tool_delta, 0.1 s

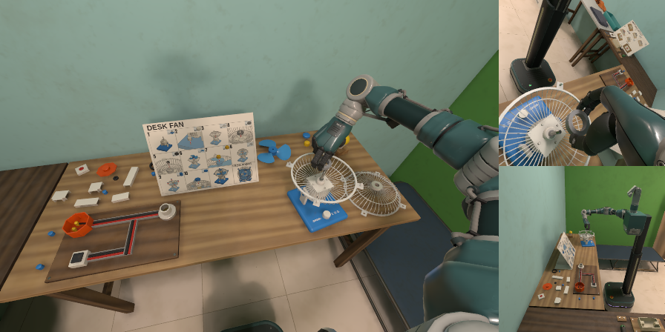R 237 475 434, 0 100 7, -75 5 -66, 40, tips 15 20 124, 24 75 126, 6 74 125, -10 43 56, -22 42 51. Base. Camera 727, 0 75 66, 100 0 0

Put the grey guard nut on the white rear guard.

R508487513495505475485t501512498i499493499m500495499r500500500l500500500 B500500500
